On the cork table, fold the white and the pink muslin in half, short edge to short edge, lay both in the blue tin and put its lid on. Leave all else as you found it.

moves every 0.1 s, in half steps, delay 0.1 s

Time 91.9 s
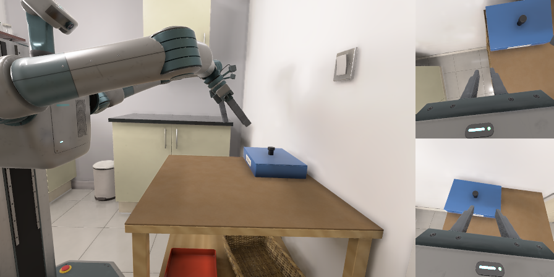C511 R540523460564577500499500400064e480475377 L523527517528596500501500400032e433467563

hold
hold
hold
hold
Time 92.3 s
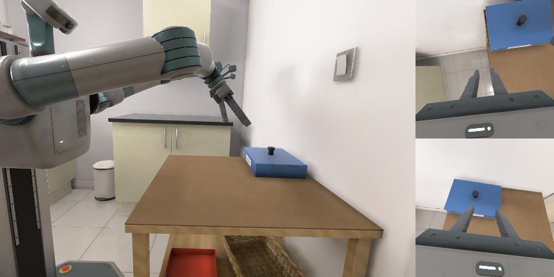C511 R540523460564577500499500400064e480475377 L523527517528596500501500400032e433467563

done
